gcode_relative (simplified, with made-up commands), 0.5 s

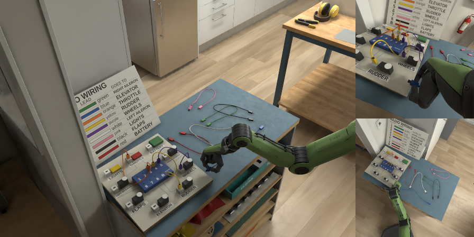R 634 -253 920, 15 32 -94, 62 -77 -16, 2, tips 18 34 106, 19 58 108, 6 44 64, -10 42 57. Base. Camera 764 593 1941, -1 -75 -66, -100 5 -4

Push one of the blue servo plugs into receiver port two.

G91 G1 X0.1 Y1.0 Z-4.9 A-0.7 B2.9 C2.6 S0.0
